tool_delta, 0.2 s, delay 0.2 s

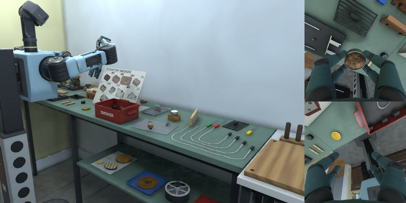R -377 244 1551, -33 93 -17, 36 -4 -93, 74, tips 19 -45 131, 19 45 131, -19 45 131, -19 -45 131. L -659 366 1874, 0 100 0, 98 0 -21, 34, tips 19 24 130, 19 -26 131, -19 -25 131, -19 24 131. Base. Camera 502, 0 26 97, 100 -1 0

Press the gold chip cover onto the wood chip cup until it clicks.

R465419491500531483501t500500500i500500500m500500500r500500500 L500500500500500500485t499484495i500526491m500523492r500476491
